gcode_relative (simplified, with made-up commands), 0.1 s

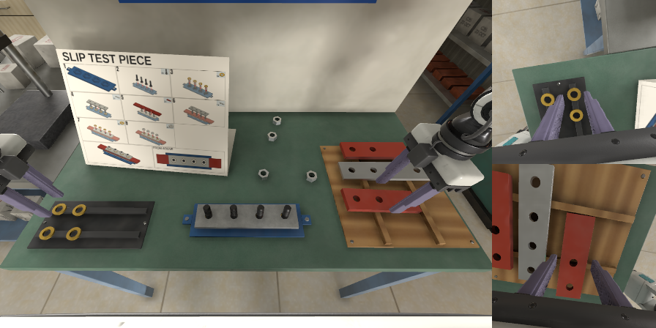R 397 -344 857, 0 11 -99, -100 -3 0, 68. L 377 463 849, 0 0 -100, 100 -1 0, 40. Base. Head 0 53. Camera 145 0 1304, 61 0 -80, 0 -100 0

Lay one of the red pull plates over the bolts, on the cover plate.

T1 G91 G1 X0.0 Y0.4 Z-8.1 A0.0 B0.0 C-0.3 S68.4
